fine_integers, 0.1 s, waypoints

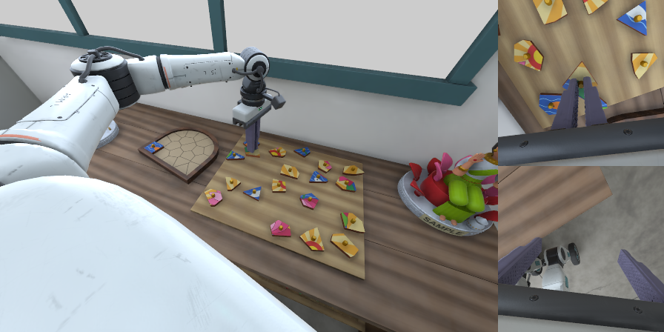R 320 -365 184, 0 0 -100, -42 -91 0, 128. L 526 311 83, 0 0 -100, -100 1 0, 10. Base. Head 36 47. Camera 135 46 495, 55 40 -73, 58 -81 0
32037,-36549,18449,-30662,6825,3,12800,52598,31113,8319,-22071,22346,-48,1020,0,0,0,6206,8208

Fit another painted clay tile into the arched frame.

32043,-36559,18440,-30719,6591,19,12800,50850,34676,8262,-24507,19630,25,631,-14,-5,-2,6067,8220
